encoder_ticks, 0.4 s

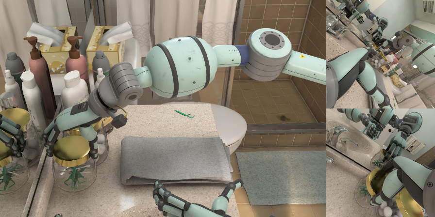R joints 104 25 -111 49 86 -47 33, 810 -253 125, 13 -1 -99, 99 -4 13, 81, tips 15 0 125, 22 95 126, 4 96 125, -12 92 122. L joints 52 22 -67 107 2 -25 143, 539 -152 134, -1 -100 0, -100 1 -1, 96, tips 15 36 106, 21 -130 107, 4 -130 108, -13 -131 105. Torso joints 383. Camera 635 342 688, -4 -80 -60, -100 5 1
3233,2330,780,2603,3031,1515,2428,81,15,0,125,22,95,126,4,96,125,-12,92,122,2645,2300,1283,3269,2066,1766,3672,96,15,36,106,21,-130,107,4,-130,108,-13,-131,105,383

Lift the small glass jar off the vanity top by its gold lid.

3354,2448,721,2887,2934,1462,2636,66,18,51,116,20,67,126,4,78,124,-12,93,122,2644,2301,1283,3270,2065,1767,3672,96,15,36,106,21,-130,107,4,-130,108,-13,-131,105,384
